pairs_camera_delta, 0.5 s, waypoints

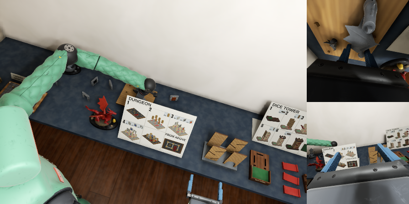R 217 332 997, 24 -73 64, 97 25 -7, 110. L -118 -23 1652, -44 39 81, -34 76 -55, 41. Base. Camera 2187, 13 -57 -81

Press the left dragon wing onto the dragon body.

R: position x=+0 y=+0 z=+0 rotation rx=+0.0 ry=+0.1 rz=+0.0 | L: position x=+0 y=-9 z=-5 rotation rx=-10.1 ry=+17.4 rz=+9.5 grip=-10 | base forward=+0 left=+0 turn_left=+0.0
